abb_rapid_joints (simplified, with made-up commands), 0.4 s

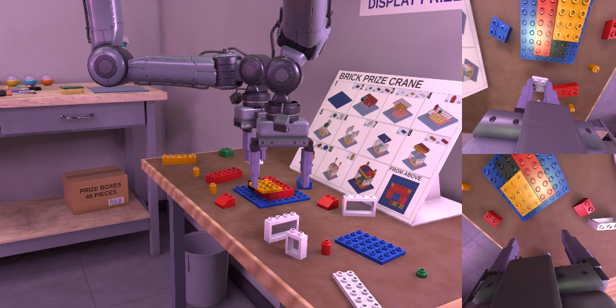R joints 64 23 -104 91 -66 -24 73, 391 -97 71, 0 0 -100, 99 -14 0, 89. L joints -3 -1 -14 97 -25 -95 -40, 390 114 67, 0 0 -100, -98 -20 0, 24. Torso joints 574. Base. Camera 148 -866 332, 18 95 -25, 98 -18 1
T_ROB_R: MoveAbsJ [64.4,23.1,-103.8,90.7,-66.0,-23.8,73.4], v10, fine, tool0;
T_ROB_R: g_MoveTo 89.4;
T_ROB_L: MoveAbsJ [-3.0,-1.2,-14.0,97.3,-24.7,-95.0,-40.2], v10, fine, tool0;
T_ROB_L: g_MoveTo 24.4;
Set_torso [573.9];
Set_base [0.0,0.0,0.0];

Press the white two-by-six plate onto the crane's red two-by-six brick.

T_ROB_R: MoveAbsJ [62.3,38.5,-100.3,95.2,-63.6,-23.7,90.4], v300, fine, tool0;
T_ROB_R: g_MoveTo 94.0;
T_ROB_L: MoveAbsJ [-0.3,-1.9,-24.6,94.1,-20.1,-94.9,-30.3], v200, fine, tool0;
T_ROB_L: g_MoveTo 14.5;
Set_base [0.0,0.1,0.0];
